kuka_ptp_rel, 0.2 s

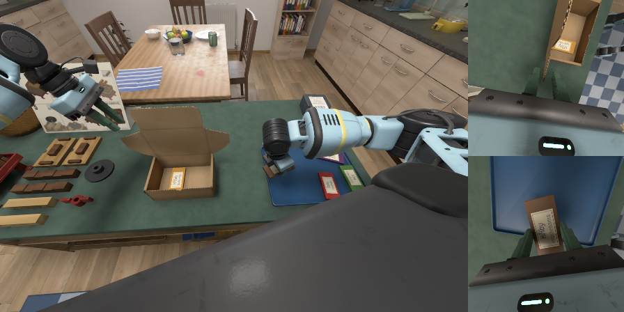R joints 94 51 -88 118 61 -99 153, 428 -286 76, 4 -31 -95, -100 -9 -1, 53. L joints 110 28 -67 60 94 -97 -73, 633 194 258, -7 -34 -94, -97 26 -3, 25. Torso joints 401. Base. Head -19 54. Camera 185 -24 576, 56 -19 -81, -32 -95 0

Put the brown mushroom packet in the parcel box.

R: PTP_REL {A1 2.13, A2 -3.42, A3 -1.61, A4 1.11, A5 -0.11, A6 -0.54, A7 -3.16}
R: GRIP(43.2)
L: PTP_REL {A1 -0.14, A2 -0.08, A3 -0.05, A4 -0.25, A5 -0.03, A6 0.08, A7 -0.19}
SET_torso({t1 0.9})
